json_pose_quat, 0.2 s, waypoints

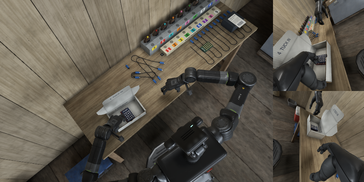R 402 -206 122, 0 -1 -100, 50 87 -1, 76, tips 15 1 125, 24 92 125, 7 92 125, -10 40 66, -22 39 59. L 403 196 123, 0 0 -100, -50 87 0, 65, tips 14 -6 124, 24 -87 126, 6 -87 125, -10 -40 66, -21 -39 59. Base. Camera 0 195 1484, 36 -15 -92, -55 -83 -9
{"right": {"position": [0.402, -0.206, 0.122], "rotation": [0.002, -0.259, -0.966, 0.003], "gripper": 0.076, "thumb": [0.015, 0.001, 0.125], "index": [0.024, 0.092, 0.125], "middle": [0.007, 0.092, 0.125], "ring": [-0.010, 0.040, 0.066], "little": [-0.022, 0.039, 0.059]}, "left": {"position": [0.403, 0.196, 0.123], "rotation": [0.002, -0.258, 0.966, -0.001], "gripper": 0.065, "thumb": [0.014, -0.006, 0.124], "index": [0.024, -0.087, 0.126], "middle": [0.006, -0.087, 0.125], "ring": [-0.010, -0.040, 0.066], "little": [-0.021, -0.039, 0.059]}, "base": [0.000, 0.000, 0.000]}

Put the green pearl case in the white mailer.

{"right": {"rotation": [0.002, -0.259, -0.966, 0.004], "index": [0.024, 0.093, 0.125], "middle": [0.006, 0.093, 0.125], "little": [-0.021, 0.039, 0.058]}, "left": {"position": [0.404, 0.196, 0.123], "gripper": 0.066, "index": [0.024, -0.086, 0.125], "middle": [0.006, -0.086, 0.125]}, "base": [0.002, -0.056, -0.005]}
